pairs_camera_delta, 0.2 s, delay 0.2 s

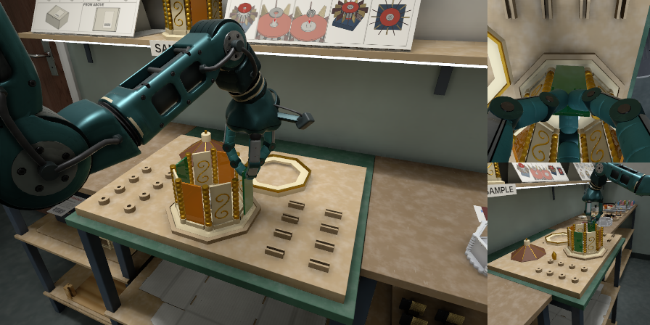R 11 15 584, -4 86 51, -80 28 -53, 3, tips 0 -9 152, 6 4 152, -11 6 153. Base. Camera 1242, -1 -87 -49

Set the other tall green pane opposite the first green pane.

position x=-12 y=+1 z=+5 rotation rx=+2.2 ry=-2.1 rz=-0.4 grip=-3 thumb thumb_x=+0 thumb_y=+4 thumb_z=-2 index index_x=-7 index_y=-4 index_z=-4 middle middle_x=+10 middle_y=-5 middle_z=-5 | base forward=+0 left=+0 turn_left=+0.0
